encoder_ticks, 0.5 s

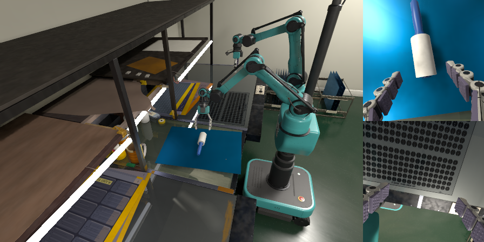R joints 24 14 113 0 90 -24, 478 -381 312, 0 0 -100, 0 -100 0, 116. L joints -9 54 138 -27 98 105, 613 201 93, -7 47 -88, 99 14 0, 84. Torso joints 186. Camera 267 1329 1013, 34 -74 -58, -93 -35 -9
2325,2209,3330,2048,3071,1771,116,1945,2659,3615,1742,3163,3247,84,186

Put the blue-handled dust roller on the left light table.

2325,2209,3330,2048,3071,1771,116,1985,2716,3690,1735,3137,3194,82,186
